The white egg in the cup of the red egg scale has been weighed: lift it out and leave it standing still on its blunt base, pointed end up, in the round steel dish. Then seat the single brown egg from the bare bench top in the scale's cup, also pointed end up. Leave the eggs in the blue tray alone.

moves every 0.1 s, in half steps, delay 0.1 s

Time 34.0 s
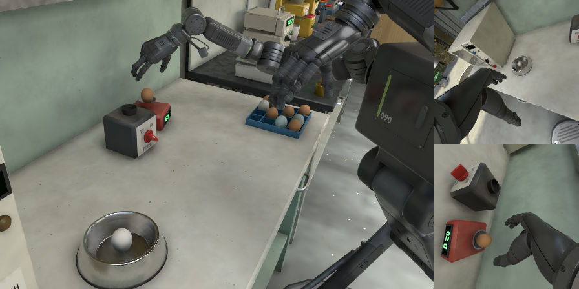C532 R454607535464584541428503431087t515496624i524597626m506598625r490541564l478539558e557595551 L545567404500600500594500534096t515512623i521394624m504394625r487393622l472396602e592538339

R515412485
R511428487r500499501
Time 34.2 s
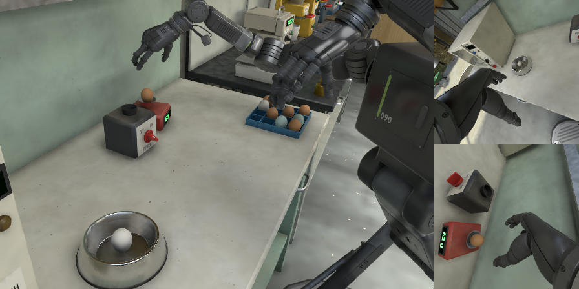C532 R456597533464584541428503431088t515495624i524598626m506598625r490541565l478539559e554592550 L545567404500600500594500534096t515512623i521394624m504394625r487393622l472396602e592538339

R507456493
R506482496
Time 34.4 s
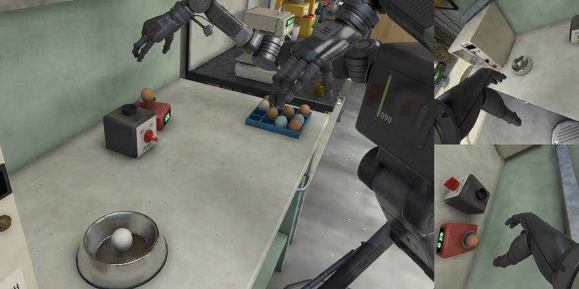C532 R457591532464584541428503431088t515495624i524598626m506598625r490540566l479539559e552589549 L545567404500600500594500534096t515512623i521394624m504394625r487393622l472396602e592538339

R504496498
hold
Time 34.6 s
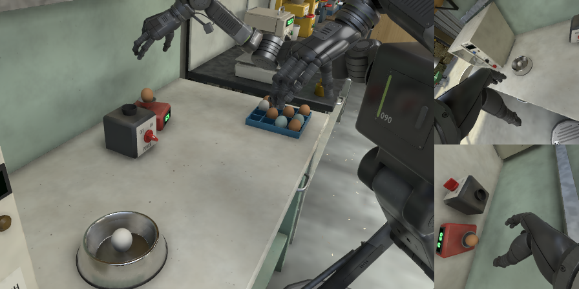C532 R457590532464584541428503431088t515495624i524598626m506598625r490540566l479539559e552589549 L545567404500600500594500534096t515512623i521394624m504394625r487393622l472396602e592538339

hold
hold
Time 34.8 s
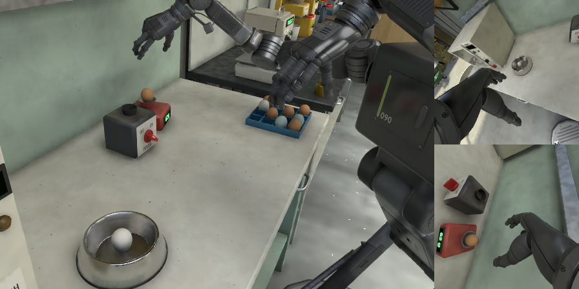C532 R457590532464584541428503431088t515495624i524598626m506598625r490540566l479539559e552589549 L545567404500600500594500534096t515512623i521394624m504394625r487393622l472396602e592538339

hold
hold
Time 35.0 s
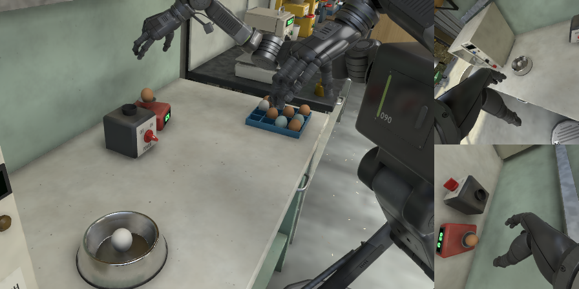C532 R457590532464584541428503431088t515495624i524598626m506598625r490540566l479539559e552589549 L545567404500600500594500534096t515512623i521394624m504394625r487393622l472396602e592538339

hold
hold
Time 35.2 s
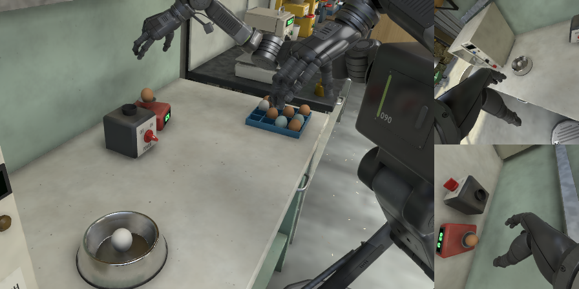C532 R457590532464584541428503431088t515495624i524598626m506598625r490540566l479539559e552589549 L545567404500600500594500534096t515512623i521394624m504394625r487393622l472396602e592538339

done
